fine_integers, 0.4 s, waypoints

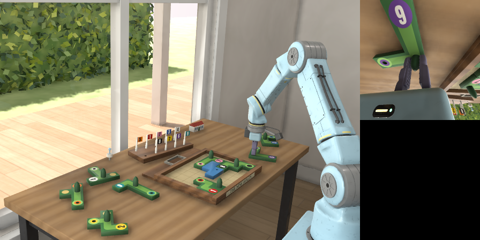R 482 -315 809, 0 0 -100, -32 95 0, 16. Base. Camera -131 1047 1407, 56 -77 -31, -80 -60 5
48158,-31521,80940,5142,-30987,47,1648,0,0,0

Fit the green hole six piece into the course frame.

48503,-30733,82781,5078,-30994,31,0,-9,-1,0
